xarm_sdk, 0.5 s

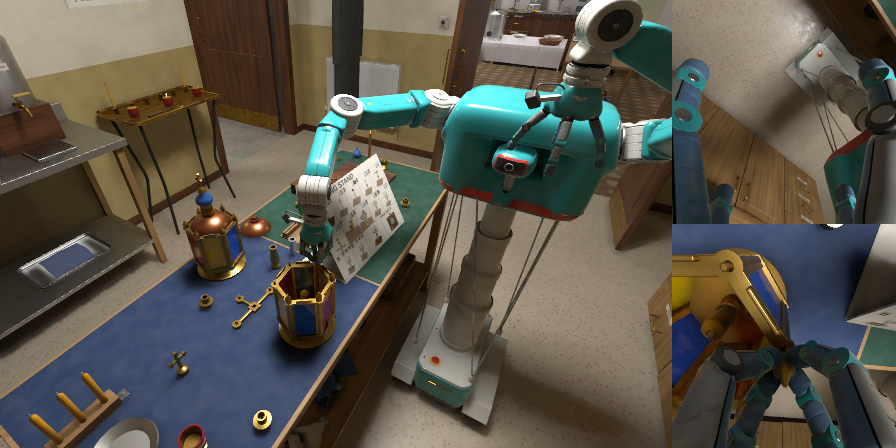R 566 -380 1007, -1 -2 -100, -79 62 0, 9, tips 0 -11 123, 12 0 123, 0 11 123, -11 0 122. L 414 67 1359, 0 0 -100, 0 -100 0, 126, tips 0 73 123, 73 0 123, 0 -73 123, -73 0 123. Base. Camera 1136 31 1645, -68 -42 -60, -52 85 -1
right.set_servo_cartesian([566.1, -380.2, 1007.3, -179.8, -1.1, -128.1])
right.set_gripper_position(59)
right.move_thumb(0.0, -11.5, 122.5)
right.move_index(11.9, 0.0, 122.6)
right.move_middle(0.0, 10.7, 123.1)
right.move_ring(-10.5, 0.0, 122.4)
left.set_servo_cartesian([414.0, 67.0, 1358.8, 179.9, 0.1, 0.0])
left.set_gripper_position(850)
left.move_thumb(0.0, 72.7, 123.1)
left.move_index(72.8, 0.0, 123.1)
left.move_middle(0.0, -72.8, 123.1)
left.move_ring(-72.8, 0.0, 123.1)
base.move(0.0, 0.0, 0.0)

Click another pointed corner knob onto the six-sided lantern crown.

right.set_servo_cartesian([565.8, -379.8, 995.1, -179.8, -1.1, -128.1])
right.set_gripper_position(0)
right.move_thumb(1.0, 6.4, 110.8)
right.move_index(-13.2, -2.0, 105.6)
right.move_middle(4.0, -13.4, 107.0)
right.move_ring(10.4, -2.0, 108.5)
left.set_servo_cartesian([414.0, 67.0, 1358.8, 179.9, 0.2, 0.0])
